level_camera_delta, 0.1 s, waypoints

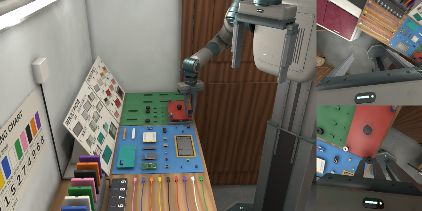R 158 773 1426, 1 100 0, 95 -1 30, 26. L 253 281 736, 0 100 0, -62 0 79, 128. Base. Camera 843, -1 46 89, 100 2 0

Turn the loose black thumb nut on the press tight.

R500500500500543501496 L501500499500500500500 B500500501
